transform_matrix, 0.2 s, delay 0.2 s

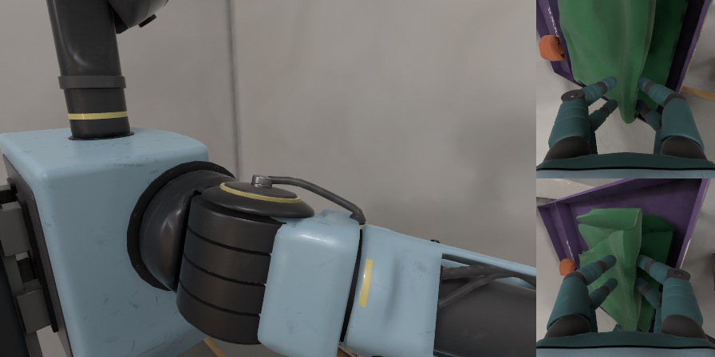R 492 -236 75, 62 -2 -79, -79 4 -62, 24, tips 19 -20 132, 19 20 132, -19 20 132, -19 -20 132. L 500 -66 74, 61 -3 -79, -79 4 -61, 23, tips 19 19 132, 19 -19 131, -19 -20 131, -19 20 132. Base. Camera -57 -397 574, 66 70 -27, 72 -69 -3
right matrix: -0.044 -0.787 0.616 0.492 -0.999 0.038 -0.023 -0.236 -0.005 -0.616 -0.788 0.075; gripper: 0.024; thumb: 0.019 -0.020 0.132; index: 0.019 0.020 0.132; middle: -0.019 0.020 0.132; ring: -0.019 -0.020 0.132
left matrix: -0.047 -0.790 0.611 0.500 -0.999 0.038 -0.028 -0.066 -0.002 -0.611 -0.791 0.074; gripper: 0.023; thumb: 0.019 0.019 0.132; index: 0.019 -0.019 0.131; middle: -0.019 -0.020 0.131; ring: -0.019 0.020 0.132
base: 0.000 0.000 0.000

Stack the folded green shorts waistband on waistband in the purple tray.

right matrix: -0.044 -0.789 0.612 0.493 -0.999 0.034 -0.028 -0.235 0.002 -0.613 -0.790 0.075; gripper: 0.029; thumb: 0.019 -0.023 0.131; index: 0.019 0.023 0.132; middle: -0.019 0.023 0.132; ring: -0.019 -0.023 0.131
left matrix: -0.039 -0.786 0.616 0.501 -0.999 0.030 -0.024 -0.066 0.000 -0.617 -0.787 0.076; gripper: 0.029; thumb: 0.019 0.023 0.132; index: 0.019 -0.023 0.131; middle: -0.019 -0.023 0.131; ring: -0.019 0.023 0.131
